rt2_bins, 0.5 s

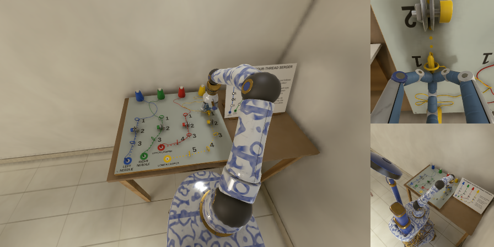R 611 -73 804, 9 1 -100, 52 85 6, 0, tips 0 -7 133, 8 4 133, -6 4 132. Base. Head -6 51. Camera 16 142 1426, 62 -7 -78, -11 -99 0

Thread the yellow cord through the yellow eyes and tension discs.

0 127 127 125 128 128 125 255 128 128 128 128 128 128 128 128 128 128 128 128 128 128
